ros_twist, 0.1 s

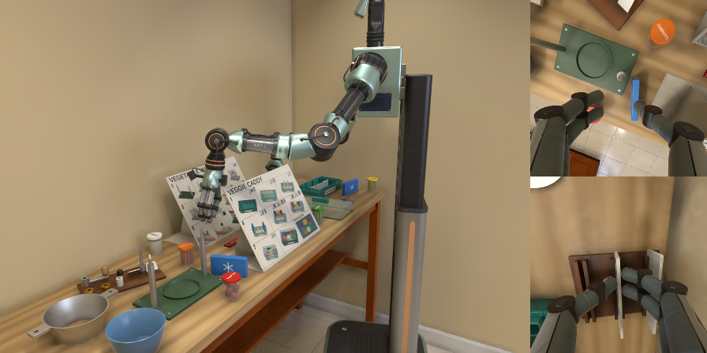R 530 -328 911, 10 -3 -99, 94 -33 10, 5, tips 0 -11 143, 12 11 145, -12 11 145. L 533 575 1078, 12 10 -99, -4 -99 -11, 37, tips 0 28 146, 12 -26 146, -12 -26 146. Base. Camera 74 1713 1520, 23 -94 -26, -97 -23 -3

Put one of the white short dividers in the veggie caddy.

right_twist: {linear: {x: 0.000, y: -0.004, z: 0.003}, angular: {x: 0.00, y: 0.03, z: -0.09}}
right_gripper: {position: 0.016}
right_thumb: {thumb_x: 0.000, thumb_y: 0.000, thumb_z: 0.000}
right_index: {index_x: 0.000, index_y: 0.009, index_z: 0.002}
right_middle: {middle_x: 0.000, middle_y: 0.000, middle_z: 0.000}
left_twist: {linear: {x: 0.000, y: 0.000, z: 0.000}, angular: {x: 0.00, y: 0.00, z: 0.00}}
left_gripper: {position: 0.037}
left_thumb: {thumb_x: 0.000, thumb_y: 0.000, thumb_z: 0.000}
left_index: {index_x: 0.000, index_y: 0.000, index_z: 0.000}
left_middle: {middle_x: 0.000, middle_y: 0.000, middle_z: 0.000}
cmd_vel: {linear: {x: 0.000, y: 0.000}, angular: {z: 0.00}}
